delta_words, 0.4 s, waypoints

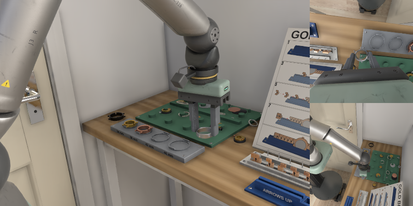R 88 349 728, 0 100 0, -81 0 59, 41. Camera 404, -3 35 94, 100 9 0

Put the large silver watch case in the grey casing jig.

R left 24 up 4 away 13 ccw 35 close 5
